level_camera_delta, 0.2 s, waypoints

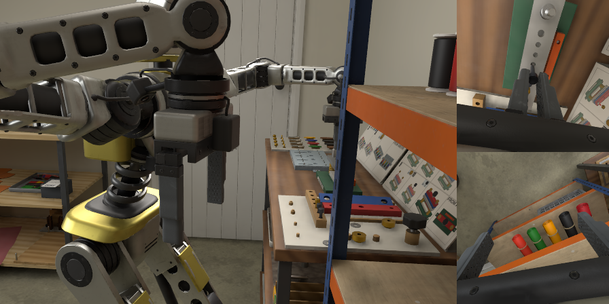R -33 179 432, 0 100 0, 33 0 94, 110. L 346 269 1185, 1 100 0, 100 -1 -7, 12. Base. Camera 399, 0 24 97, 100 -2 0

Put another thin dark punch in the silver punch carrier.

R500500500 L500510499500500499489 B500500500
